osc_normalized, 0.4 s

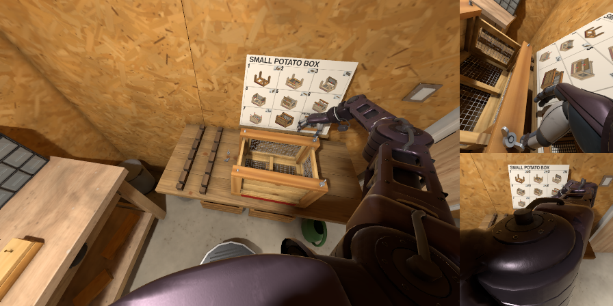R 527 -462 237, -1 0 -100, 71 70 0, 59, tips 10 6 105, 20 78 106, 5 78 105, -8 34 56, -18 33 50. Base. Head -11 54. Camera 123 -17 754, 57 -11 -81, -20 -98 0

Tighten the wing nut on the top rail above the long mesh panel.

[-0.077, -0.036, 0.002, 0.000, 0.000, 0.000, -0.69, 0.008, -0.023, -0.001, 0.000, 0.000, 0.000, 0.000, 0.000, 0.000, 0.000, 0.000, 0.000, 0.000, 0.000, 0.000, 0.000, 0.000, 0.000, 0.000, 0.000]
